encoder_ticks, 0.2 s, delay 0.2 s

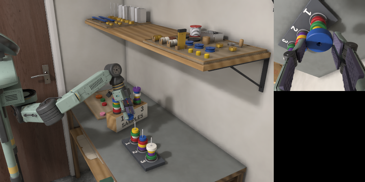R joints 80 108 -71 92 -87 100 -119, 700 -315 182, 21 -24 -95, 74 67 -1, 48. Torso joints 576. Base. Camera 206 -1404 822, 41 82 -39, 89 -45 -2
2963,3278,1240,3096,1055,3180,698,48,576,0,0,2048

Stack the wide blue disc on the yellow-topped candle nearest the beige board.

2938,3276,1219,3020,1030,3163,643,39,576,0,0,2048
